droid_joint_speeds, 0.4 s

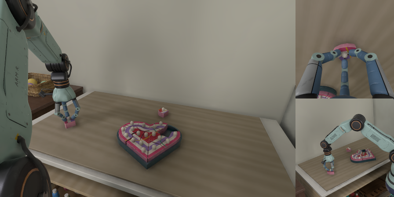R joints 37 32 86 8 53 34, 425 -336 54, 0 0 -100, 24 -97 0, 24, tips 0 -20 147, 17 10 146, -18 10 146. Torso joints 163. Base. Camera -280 -14 452, 55 -73 -40, -79 -61 2

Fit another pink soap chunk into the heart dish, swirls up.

[0.00, 0.03, 0.01, 0.00, -0.04, 0.00, 1.00, 0.000, 0.030, -0.013, -0.035, -0.021, -0.020, 0.038, -0.020, -0.020, 0.000, 0.000, 0.000, 0.000]
